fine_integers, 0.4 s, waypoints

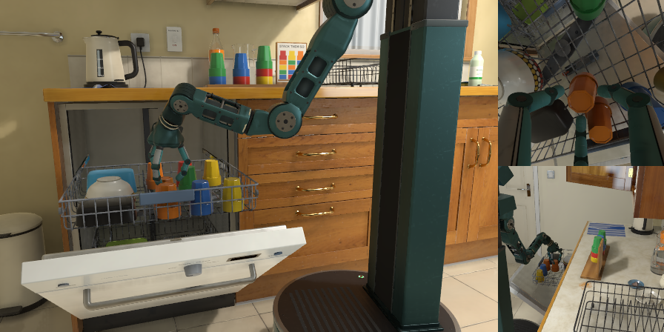R 569 -85 659, 9 -10 -99, -66 73 -14, 60, tips 0 -38 152, 33 19 152, -33 19 152. Base. Camera 440 983 890, -10 -98 -19, -99 11 -1
56917,-8545,65862,-11081,28803,-2028,6018,0,-3849,15204,3293,1901,15233,-3348,1933,15192,0,0,0

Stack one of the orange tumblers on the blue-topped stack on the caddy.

56935,-8531,64316,-11072,28781,-2033,4786,0,-3175,15201,2651,1561,15230,-2922,1660,15190,2,0,-5
